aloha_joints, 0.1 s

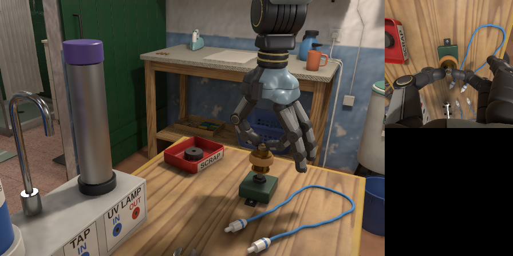R joints -16 34 -20 106 17 43 137, 699 0 120, 0 0 -100, -87 -49 0, 11, tips 0 -19 158, 30 95 176, 0 15 161, -30 95 176. Torso joints 535. Camera 165 416 429, 84 -39 -38, -41 -91 2
[-0.274, 0.590, -0.357, 1.858, 0.292, 0.746, 2.382, 0.07, 0.000, -0.019, 0.158, 0.030, 0.095, 0.176, 0.000, 0.015, 0.161, -0.030, 0.095, 0.176, 0.535]

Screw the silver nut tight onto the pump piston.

[-0.277, 0.580, -0.361, 1.859, 0.288, 0.755, 2.383, 0.09, 0.000, -0.021, 0.158, 0.030, 0.095, 0.176, 0.000, 0.016, 0.161, -0.030, 0.096, 0.176, 0.535]
